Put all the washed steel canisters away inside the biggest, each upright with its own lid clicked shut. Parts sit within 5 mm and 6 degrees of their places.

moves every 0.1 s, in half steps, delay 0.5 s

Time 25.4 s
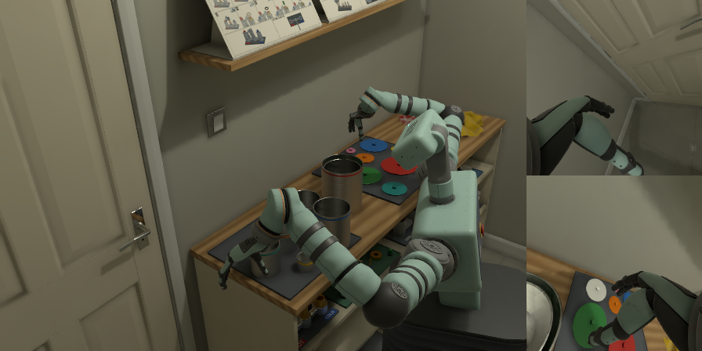C530 R576726716500600500473500596070t513498604i520581605m505581605e655700685 L476699485500600500595500530081t513510603i518411604m503410605e548689448

B495478501
B498490500
hold
hold
hold
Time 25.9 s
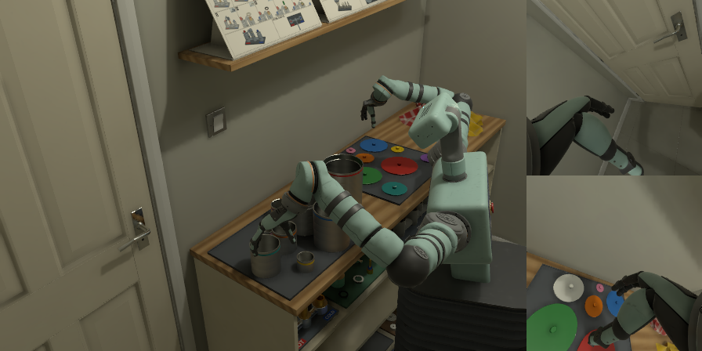C530 R593726742500600499473501596070t513498604i520581605m505581605e671700710 L493698512500600500595500530081t513510603i518411604m503410605e565689473

hold
R503500496500498500500
R495500483500496500500 L504496501
R485500462500492500500
R476502446500488500500
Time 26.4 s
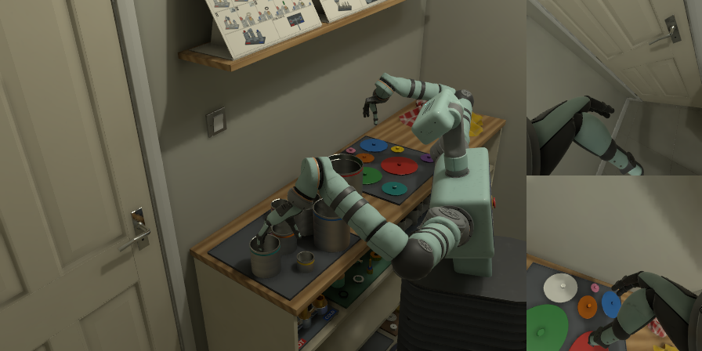C530 R594726746500600500473500596070t513498604i520581605m505581605e674700716 L495699515500600500595500531081t513510603i518411604m503410605e568689478

R465504430498482500500
R455506421498476500500
R443508419498472500500
R432508421498470502500
R426508422498470502500
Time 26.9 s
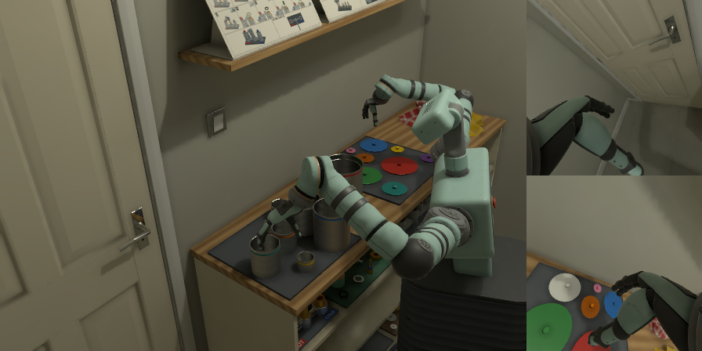C530 R593726742500600500470500595070t513498604i520581605m505580605e673700716 L496699516500600500595500531081t513510603i518411604m503410605e568689478

R426508422496470499500
R431508419496468499500e429464500
R436506415498468502500
R443504411500468502500
R448506406498468502500
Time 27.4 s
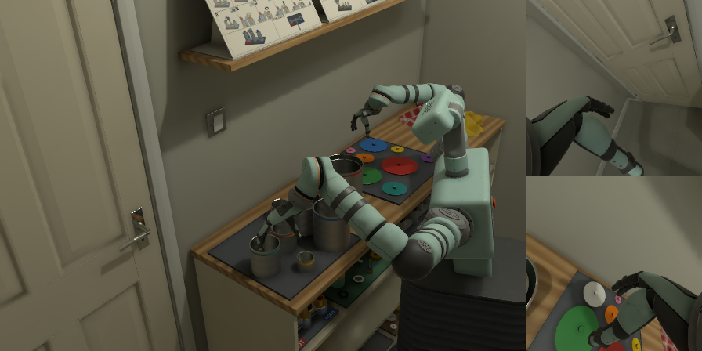C530 R579729721501600499449501586070t513498604i520581605m505580605e663694718 L495699515500600500595500531081t513510603i518411604m503410605e568689478

R452508405498468502500
R457506401498466502500
R462506398498466500500
R468506398498468500500
R476506395498468502500e431484470
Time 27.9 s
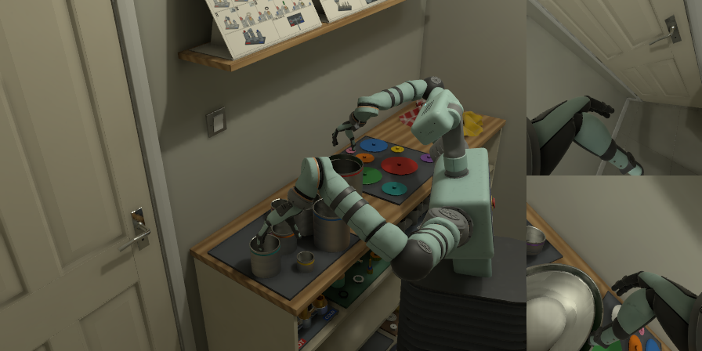C530 R560732698503600499426503567070t513498604i520581605m505580605e643685717 L495699515500600500595500531081t513510603i518411604m503410605e568689478

R483508394498468502500e433486466
R489508394498468500500
R493508394496468499500
R493508396496470499500
R493514405498472500500
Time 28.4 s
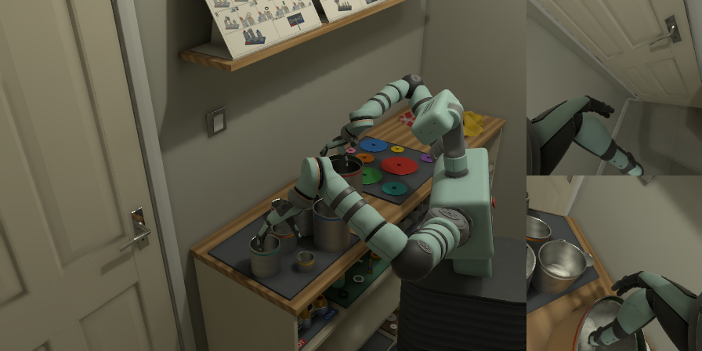C530 R548735670504600499409504542070t513498604i520581605m505580605e623680712 L495699515500600500595500531081t513510603i518411604m503410605e568689478

R491522425498478500500
R491526445498484502500
R492522468498490502500
R497516485
hold
